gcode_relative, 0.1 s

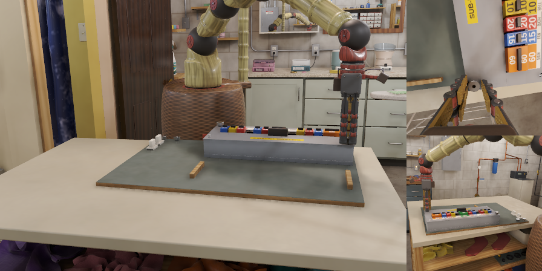R 746 324 98, 0 0 -100, -88 47 0, 29. Camera 1852 -234 410, -96 12 -25, 13 99 -3

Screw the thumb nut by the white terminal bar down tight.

G91 G1 X0.0 Y0.0 Z0.0 A0.0 B0.2 C12.6 S29.4
